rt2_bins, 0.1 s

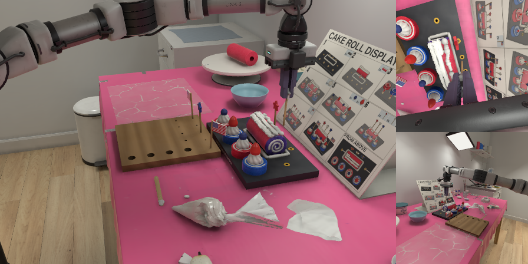R 917 17 916, 0 0 -100, 100 -2 0, 6. Base. Camera 455 -801 1280, 24 86 -46, 96 -28 -1

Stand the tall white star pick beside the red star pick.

0 128 128 121 128 128 128 255 128 128 128
